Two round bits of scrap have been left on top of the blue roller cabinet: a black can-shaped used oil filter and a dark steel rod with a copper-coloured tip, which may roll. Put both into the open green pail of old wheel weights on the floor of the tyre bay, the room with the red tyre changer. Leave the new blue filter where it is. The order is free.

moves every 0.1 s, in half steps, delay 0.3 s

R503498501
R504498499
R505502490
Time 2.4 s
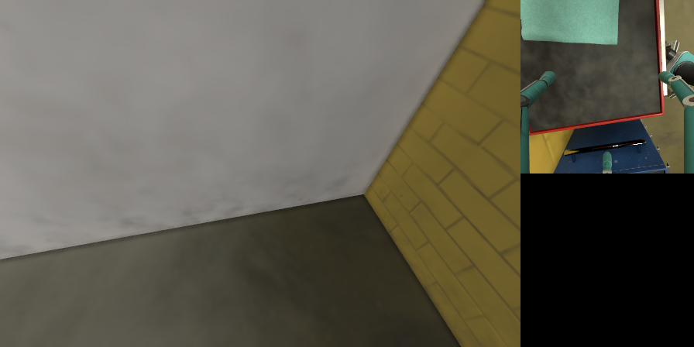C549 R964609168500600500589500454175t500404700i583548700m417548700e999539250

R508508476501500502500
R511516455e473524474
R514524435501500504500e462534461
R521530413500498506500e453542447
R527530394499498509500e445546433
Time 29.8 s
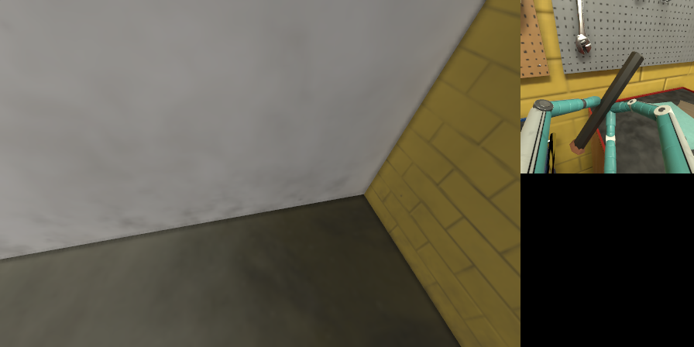C549 R984596149403518518525549584013t500482698i503510695m495509696e999544224

B498426437
B498428439
B498431441
B498434444
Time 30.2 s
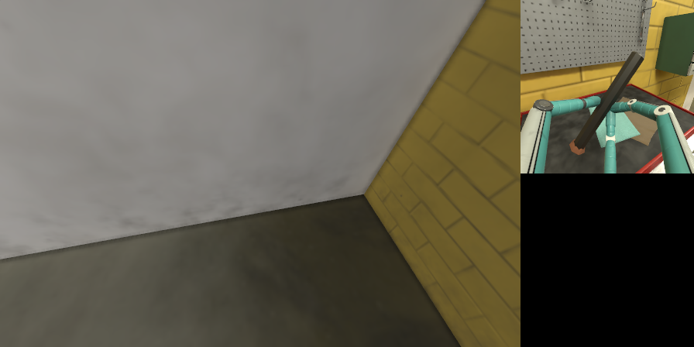C549 R995596201408518534538549578013t500482698i503510695m495509696e999544258

B498438447
B498441450
Rt500522493m517485491 B499446454
B500451458
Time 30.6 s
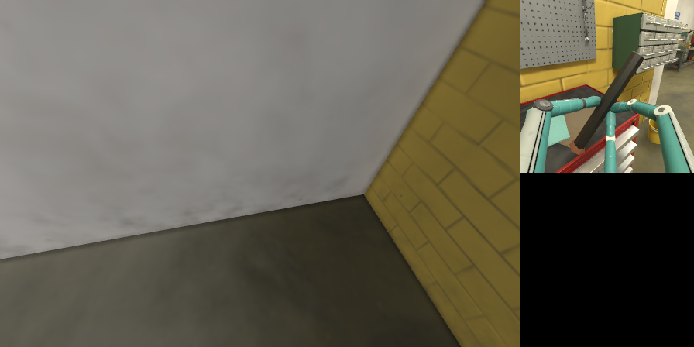C549 R999596252415518549551549571013t500482698i503510695m495509696e999544294

B500457463
B500462468
B500468473
B500474478
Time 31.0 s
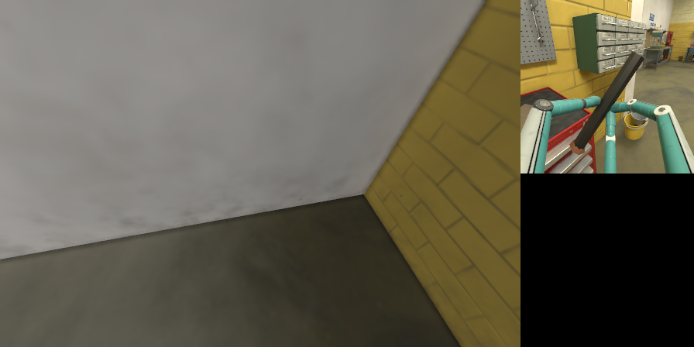C549 R999596293423518561561549562013t500482698i503510695m495509696e999544324

B500480483
B500486488
hold
hold
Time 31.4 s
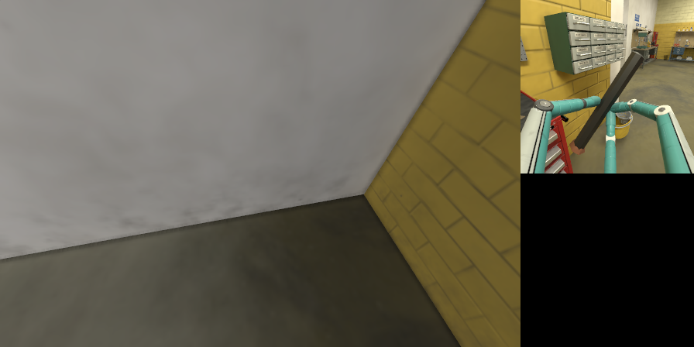C549 R999596310427518566565549558013t500482698i503510695m495509696e999544333

hold
hold
B502499500
B505497499
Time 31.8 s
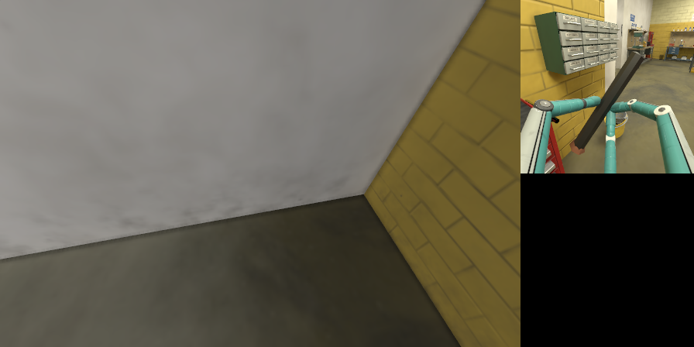C549 R999596315429518568566549557013t500482698i503510695m495509696e999544336

B509496498
B512496498
B516495498
B519494498
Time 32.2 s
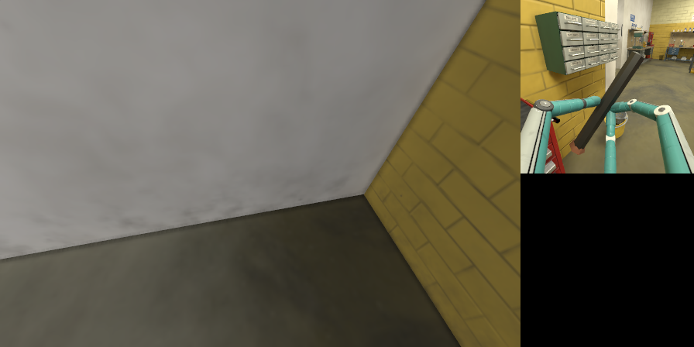C549 R999596315429518568566549557013t500482698i503510695m495509696e999544337

B523494497
B526493497
B530491496
B533490496
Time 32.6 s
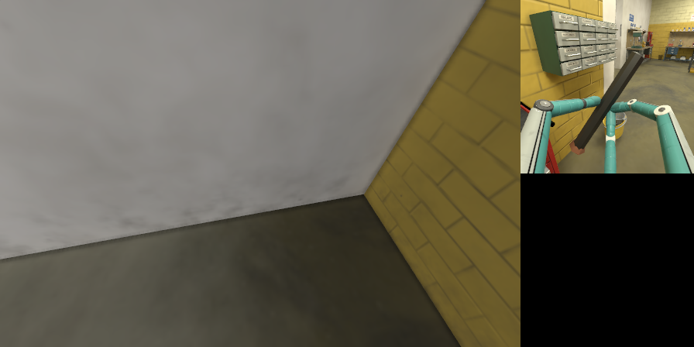C549 R999596322429518569567549556013t500482698i503510695m495509696e999544344

B536489496
B539488495
B542487494
B545486494
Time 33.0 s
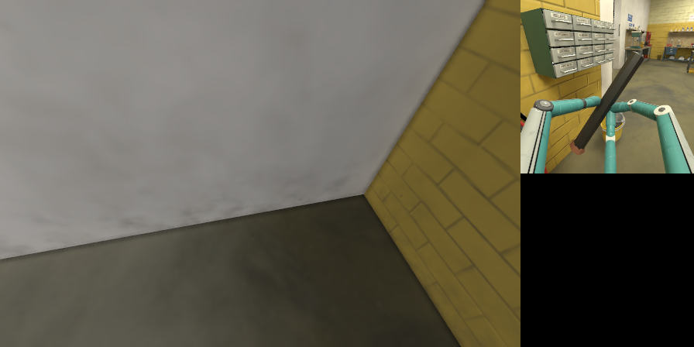C549 R999596336430518569567549555013t500482698i503510695m495509696e999544358

B548485494
B551484494
B554484494
Ri487482491m518485490 B556483493
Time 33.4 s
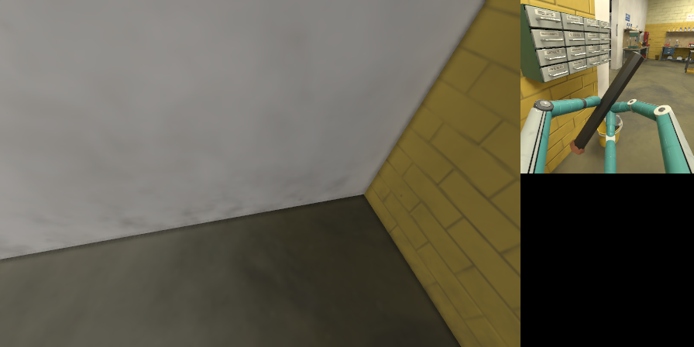C549 R999596352431518570568549554013t500482698i503510695m495509696e999544371

B558482492
B560481492
B563480492
B565480492
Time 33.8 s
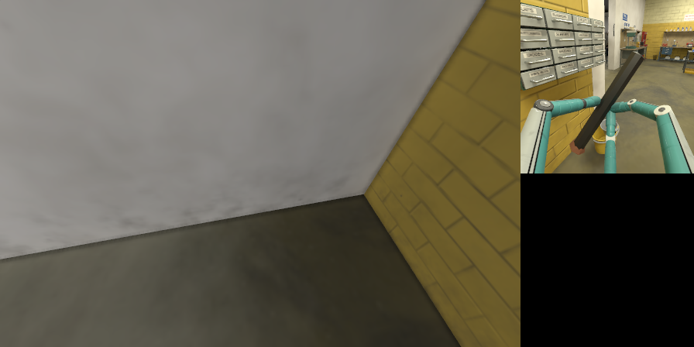C549 R999596375432518572569549553013t500482698i503510695m495509696e999544392

B566479492
B568479492
B570478491
B572478491
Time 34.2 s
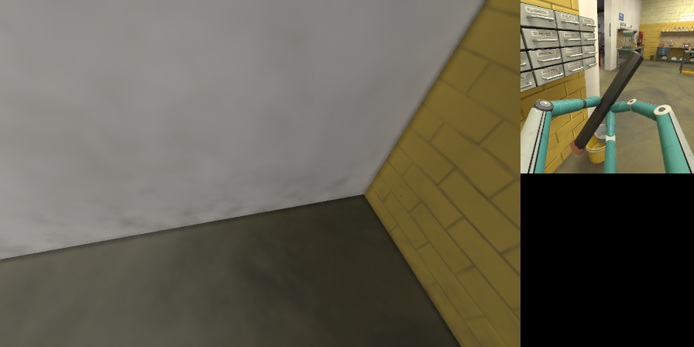C549 R999596402434518573570549552013t500482699i503509695m495509696e999544417

B572478491
B573477491
B574477490
B576476490
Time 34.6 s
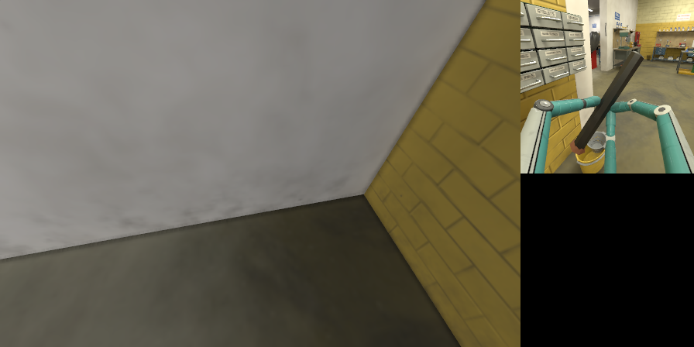C549 R999596436436518575572549550013t500482699i503509695m495509696e999544452

B576476490
B577476490
B577476490
B577476491
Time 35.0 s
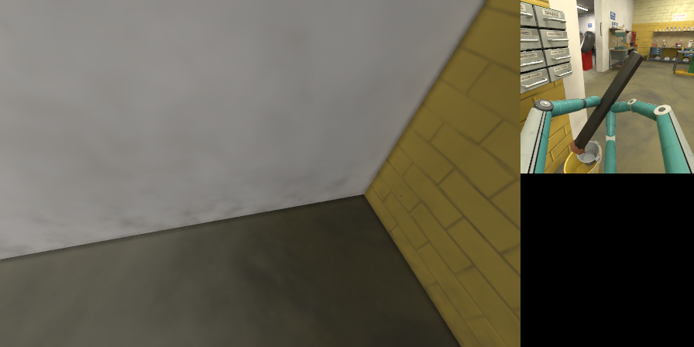C549 R999596469438518577573549547013t500482699i503509695m495509696e999544482

B576476491
B577476490
B577476490
B576477490
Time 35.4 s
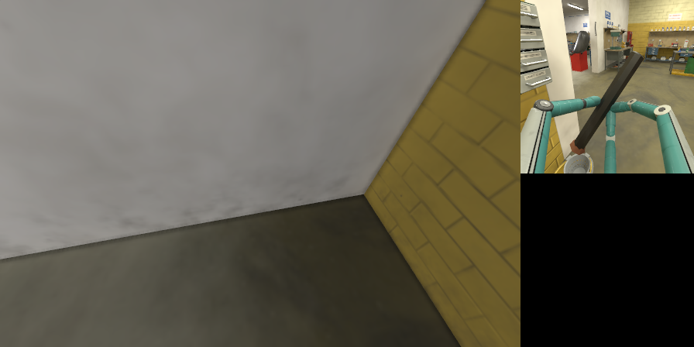C549 R997596503440518578574549545013t500482699i503509695m495509696e999544514

B575477491
B574477491
B573477491
B572478491
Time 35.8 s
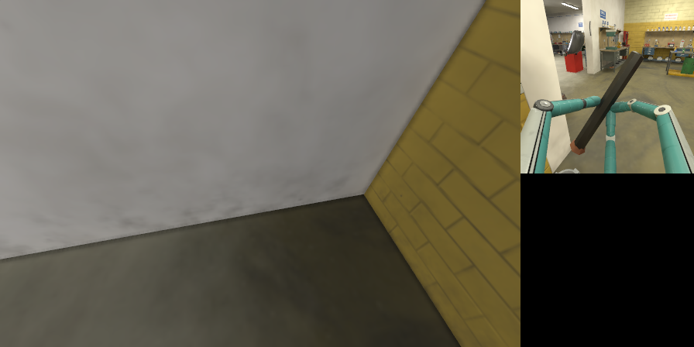C549 R990596533443518580576549543013t500482699i503509695m495509696e999544537

B571478491
B569478491
B567479491
B566480492
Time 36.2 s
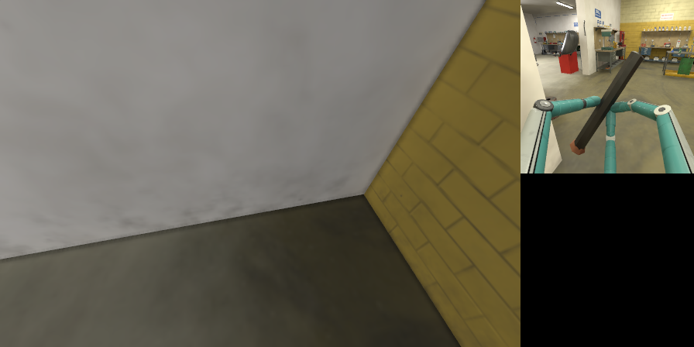C549 R983596570445518582577549541013t500482699i503509695m495509696e999544575

B564480492
B562480492
B559481492
B557482493
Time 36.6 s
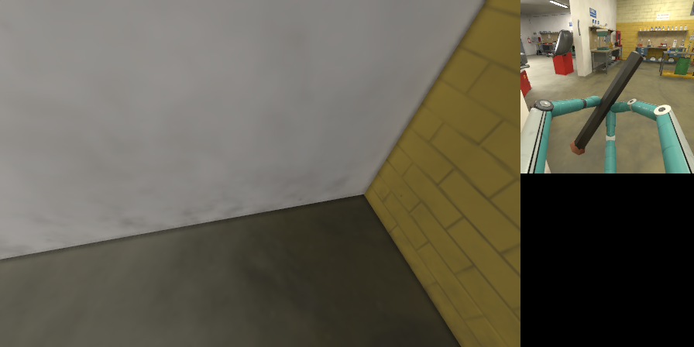C549 R979596597447518583578549540013t500482699i503509695m495509696e999544596

B555483493
B553484493
B550485494
B547486494
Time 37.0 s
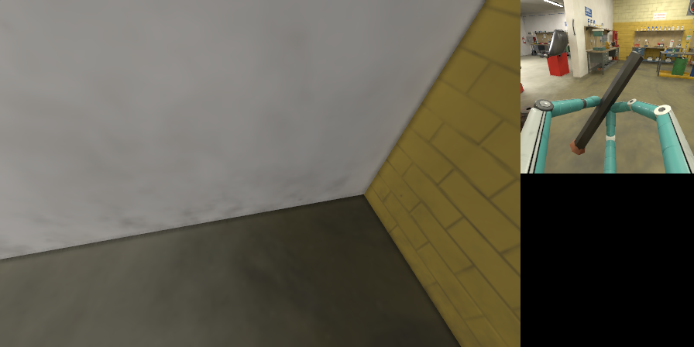C549 R974596624449518584579549538013t500482699i503509695m495509696e999544621

B544487494
B540488495
B537488496
B535489496
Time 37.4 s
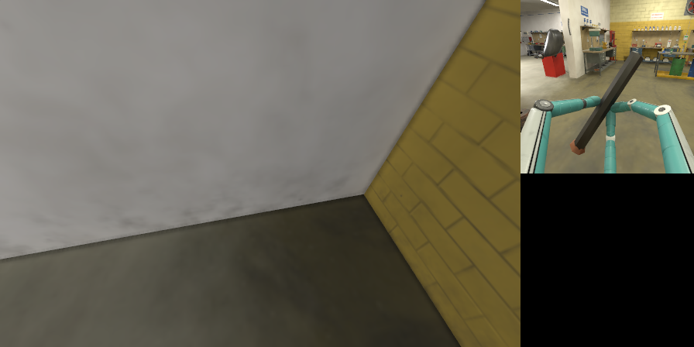C549 R971596647450518585579549536013t500482699i503509695m495509696e999544642

B532490496
B528491496
B525492497
B522494497
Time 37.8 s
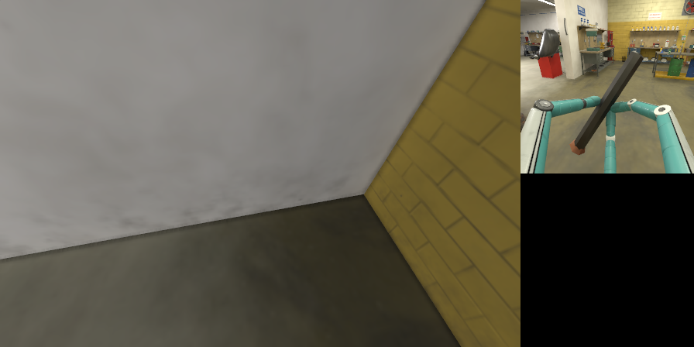C549 R969596664451518586580549535013t500482699i503509695m495509696e999544659

B518495498
B514496498
B511497499
B507498499
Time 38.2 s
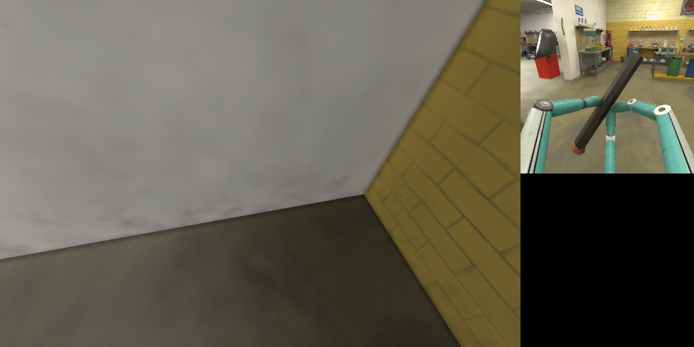C549 R968596676452518586580549535013t500482699i503509695m495509696e999544670

B504499499
hold
B503500501
B507499503
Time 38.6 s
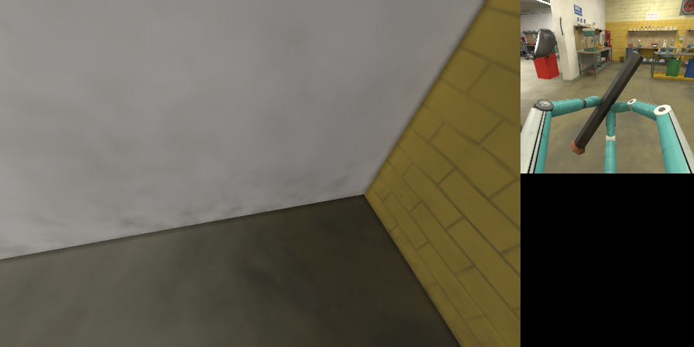C549 R967596681452518586580549534013t500482699i503509695m495509696e999544674

B511499504
B515500504
B518500505
B522500507
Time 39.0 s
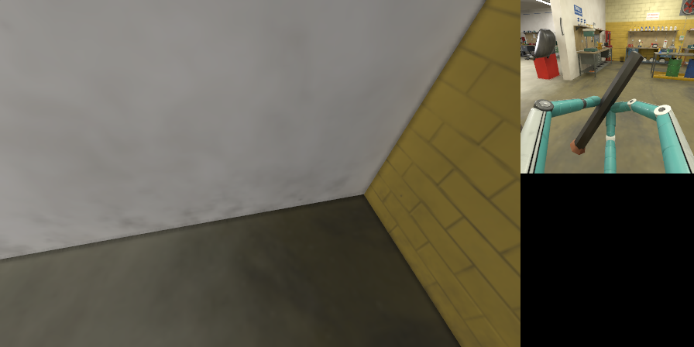C549 R966596682452518586580549535013t500482699i503509695m495509696e999544677

B525500508
B529500509
B533500510
B537500511
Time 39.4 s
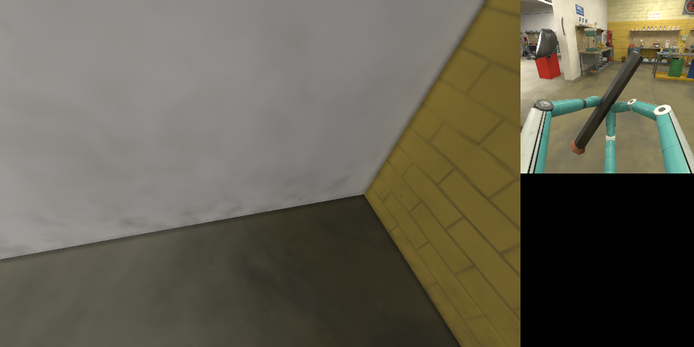C549 R961596687451518585580549536013t500482699i503509695m495509696e999544682

B540500512
B542500513
B545500514
Rt499522492i487482492m517485491 B549500515
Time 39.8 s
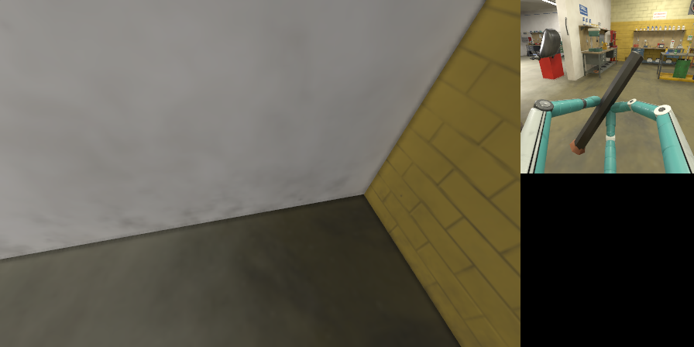C549 R950596698448518584578549538013t500482699i503509695m495509696e999544698

B552500516
B555501517
B557501518
B560500519
